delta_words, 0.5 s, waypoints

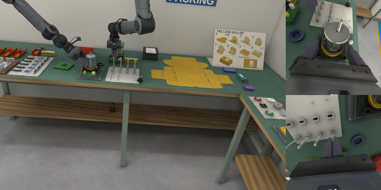R -151 613 1512, 0 100 0, -100 0 -1, 6. L -315 618 1410, 79 61 1, 0 0 -100, 86. Base. Camera 1501, 4 51 86, 100 -9 0

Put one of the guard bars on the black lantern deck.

R left 2 up 16 close 6 L left 90 up 16 away 25 tipnear 3 ccw 4 tipleft 31 close 36
